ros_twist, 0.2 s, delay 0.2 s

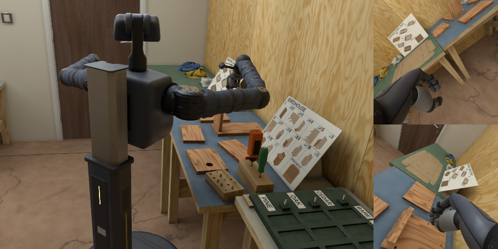R 668 -120 212, -1 1 -100, 76 65 0, 0, tips 15 41 124, 24 53 126, 6 55 125, -10 40 63, -22 40 58. L 498 586 107, 0 0 -100, -71 70 0, 17, tips 15 -31 124, 24 -63 125, 6 -63 125, -10 -40 66, -21 -39 59. Base. Camera -880 -794 723, 79 48 -39, 54 -84 6

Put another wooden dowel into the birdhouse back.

right_twist: {linear: {x: 0.088, y: -0.027, z: -0.188}, angular: {x: 0.01, y: -0.03, z: -0.30}}
right_gripper: {position: 0.000}
right_thumb: {thumb_x: 0.000, thumb_y: 0.000, thumb_z: 0.000}
right_index: {index_x: 0.000, index_y: 0.000, index_z: 0.000}
right_middle: {middle_x: 0.000, middle_y: 0.000, middle_z: 0.000}
right_ring: {ring_x: 0.000, ring_y: 0.000, ring_z: 0.000}
right_little: {little_x: 0.000, little_y: 0.000, little_z: 0.000}
left_twist: {linear: {x: 0.000, y: 0.000, z: 0.000}, angular: {x: 0.00, y: 0.00, z: 0.00}}
left_gripper: {position: 0.018}
left_thumb: {thumb_x: 0.000, thumb_y: 0.000, thumb_z: 0.000}
left_index: {index_x: 0.000, index_y: 0.000, index_z: 0.000}
left_middle: {middle_x: 0.000, middle_y: 0.000, middle_z: 0.000}
left_ring: {ring_x: 0.000, ring_y: 0.000, ring_z: 0.000}
left_little: {little_x: 0.000, little_y: 0.000, little_z: 0.000}
cmd_vel: {linear: {x: 0.000, y: 0.000}, angular: {z: 0.00}}
